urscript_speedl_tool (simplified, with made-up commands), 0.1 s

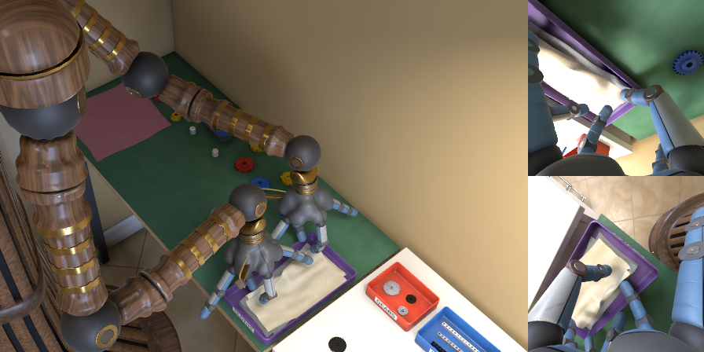R 26 1459 912, 10 98 -17, -51 19 84, 28, tips 0 -24 178, 144 0 159, 0 24 179, -146 0 157. L 151 1452 1054, 11 98 -16, -55 19 81, 27, tips 0 24 179, 145 0 157, 0 -23 179, -146 0 158. Base. Camera 2297, 2 75 66, 100 -3 0

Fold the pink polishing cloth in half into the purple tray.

right: speedl(in_tool([0.003, 0.014, -0.031, 0.00, 0.00, 0.00]), a=5)
right: rq_move(217)
right: set_thumb([0.000, 0.000, 0.000])
right: set_index([0.000, 0.000, 0.000])
right: set_middle([0.000, 0.000, 0.000])
right: set_ring([0.000, 0.000, 0.000])
left: speedl(in_tool([0.005, 0.016, -0.039, 0.00, 0.00, 0.00]), a=5)
left: rq_move(219)
left: set_thumb([0.000, 0.000, 0.000])
left: set_index([0.000, 0.000, 0.000])
left: set_middle([0.000, 0.000, 0.000])
left: set_ring([0.000, 0.000, 0.000])
set_base([0.000, 0.000, 0.00])
